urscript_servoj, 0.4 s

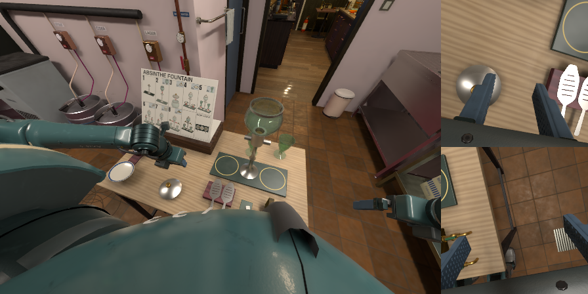R joints 55 88 -67 136 -115 69 51, 363 -328 243, 34 1 -94, 1 -100 -1, 110. L joints 60 80 -86 136 -131 67 70, 350 293 181, 33 1 -94, 9 -100 3, 45. Torso joints 495. Base. Head 20 49. Camera 103 27 641, 62 23 -75, 35 -94 0
servoj([0.9573, 1.5343, -1.1624, 2.3694, -2.0023, 1.2088, 0.8966]) # right
rq_move(0) # right
servoj([1.0530, 1.3948, -1.5080, 2.3780, -2.2824, 1.1745, 1.2230]) # left
rq_move(151) # left
set_torso([0.495])
set_base([0.000, 0.000, 0.0000])
set_head([0.3559, 0.8504])

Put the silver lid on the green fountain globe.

servoj([0.9531, 1.5325, -1.1663, 2.3677, -2.0095, 1.2043, 0.8987]) # right
servoj([0.9423, 1.4009, -1.6426, 2.3414, -2.4973, 1.1471, 1.5904]) # left
set_torso([0.497])
